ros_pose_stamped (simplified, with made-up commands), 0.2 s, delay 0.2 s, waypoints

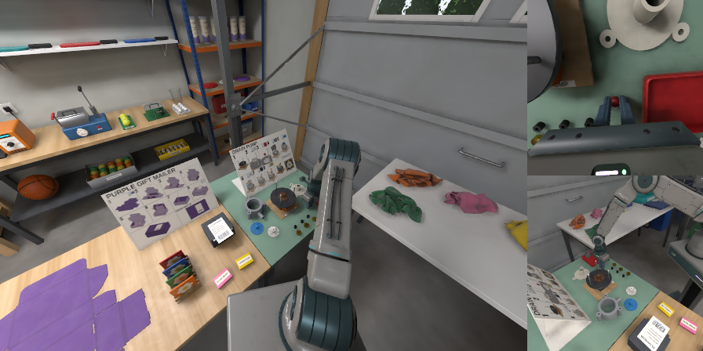R 568 -233 14, 0 0 -100, 47 -88 0, 15. Base. Camera 5 135 821, 72 -13 -68, -18 -98 0
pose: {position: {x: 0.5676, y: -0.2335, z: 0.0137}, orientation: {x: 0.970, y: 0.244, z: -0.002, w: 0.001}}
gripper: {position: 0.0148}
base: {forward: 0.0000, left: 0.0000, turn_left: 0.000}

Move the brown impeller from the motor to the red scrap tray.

pose: {position: {x: 0.5676, y: -0.2335, z: 0.0173}, orientation: {x: 0.969, y: 0.246, z: 0.006, w: -0.001}}
gripper: {position: 0.0318}
